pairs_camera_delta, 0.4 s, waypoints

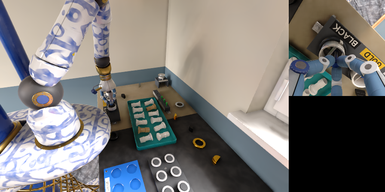R -196 35 838, 5 85 52, -45 -45 77, 6, tips 0 -12 146, 8 4 146, -11 6 146. Base. Camera 1354, -3 -85 -53

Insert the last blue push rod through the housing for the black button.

position x=+0 y=+2 z=+1 rotation rx=+0.0 ry=+0.0 rz=-0.1 grip=-6 thumb thumb_x=+0 thumb_y=+11 thumb_z=-6 index index_x=-14 index_y=-8 index_z=-9 middle middle_x=+15 middle_y=-9 middle_z=-9 | base forward=+0 left=+0 turn_left=+0.0
